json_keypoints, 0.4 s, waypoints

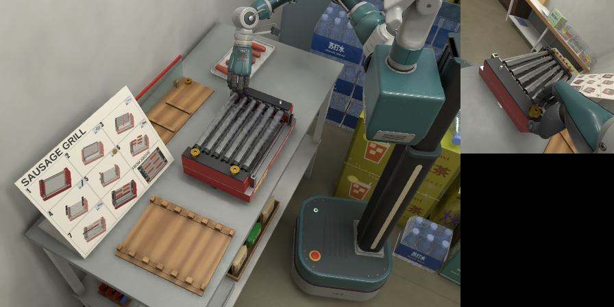R 475 -163 130, 0 -1 -100, -1 100 -1, 38, tips 15 20 124, 21 73 125, 4 73 125, -13 73 121, -28 75 109. Base. Camera 381 955 1196, 8 -61 -79, -99 -13 1
{"arm": {"points": [474.6, -162.1, 249.6, 475.4, -192.1, 129.9, 474.7, -134.4, 129.3], "thumb": [15.1, 20.2, 124.3], "index": [20.7, 72.8, 125.1], "middle": [4.4, 72.9, 125.0], "ring": [-13.0, 72.9, 121.4], "little": [-27.6, 75.0, 108.9]}, "base": [0.0, 0.0, 0.000]}

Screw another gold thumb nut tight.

{"arm": {"points": [474.2, -161.4, 250.3, 487.3, -175.5, 130.4, 463.0, -147.3, 130.2], "thumb": [15.1, 32.7, 124.3], "index": [20.7, 61.4, 125.1], "middle": [4.4, 61.6, 125.0], "ring": [-13.0, 60.4, 121.4], "little": [-27.7, 62.6, 108.9]}, "base": [-0.1, 0.1, 0.000]}
